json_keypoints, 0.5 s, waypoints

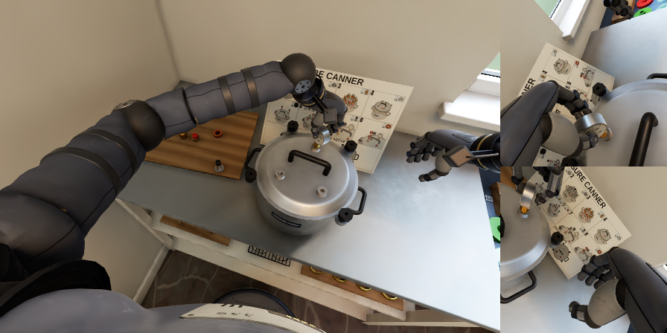R 482 -300 277, 0 0 -100, 96 27 0, 34, tips 16 22 124, 21 71 125, 4 72 125, -13 72 121, -28 74 109. L 572 -91 250, 1 -1 -100, -56 83 -1, 23, tips 16 -26 125, 24 -65 125, 7 -63 125, -10 -43 56, -22 -41 51. Base. Head 12 57. Camera 119 14 728, 54 11 -84, 20 -98 0
{"right": {"points": [482.2, -300.2, 396.9, 456.1, -307.7, 277.0, 508.3, -293.2, 276.9], "thumb": [15.5, 22.3, 123.9], "index": [21.4, 71.4, 125.3], "middle": [4.1, 71.6, 125.3], "ring": [-12.6, 71.9, 121.3], "little": [-27.7, 73.8, 109.3]}, "left": {"points": [571.4, -89.4, 370.4, 560.1, -72.9, 250.1, 584.2, -108.8, 250.7], "thumb": [16.3, -25.9, 125.0], "index": [23.5, -64.8, 125.3], "middle": [6.6, -63.5, 125.2], "ring": [-10.0, -43.1, 56.0], "little": [-21.7, -41.3, 51.2]}, "base": [0.0, 0.0, 0.000], "head": [0.201, 0.991]}

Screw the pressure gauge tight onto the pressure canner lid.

{"right": {"points": [482.1, -300.1, 397.0, 455.9, -307.6, 277.0, 508.3, -293.1, 277.0], "thumb": [15.5, 22.4, 123.9], "index": [21.5, 72.1, 124.9], "little": [-27.7, 73.5, 108.8]}, "left": {"points": [580.7, -92.5, 373.8, 560.1, -61.9, 253.9, 602.0, -121.9, 253.7], "thumb": [15.6, -12.6, 124.4], "index": [23.5, -79.8, 125.3], "middle": [6.6, -80.5, 125.2], "ring": [-9.9, -40.1, 61.6], "little": [-21.7, -40.0, 57.8]}, "base": [-0.1, 0.0, 0.000]}
